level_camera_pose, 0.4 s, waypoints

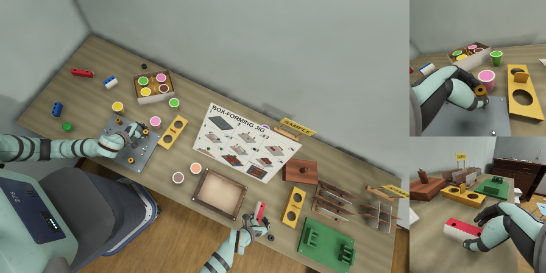R 341 924 -68, 25 78 58, 92 1 -40, 41, tips 12 12 104, 18 66 105, 3 66 105. L -169 885 292, 56 83 4, 9 -1 -100, 15, tips 13 -26 104, 18 -53 105, 4 -53 105. Base. Camera 964, 10 95 30, 99 -11 0
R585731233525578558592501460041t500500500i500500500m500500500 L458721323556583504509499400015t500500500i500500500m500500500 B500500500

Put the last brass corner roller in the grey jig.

R586733234525578558592500460042 L458724323556583504509499400001t501484495i499510496m501506498
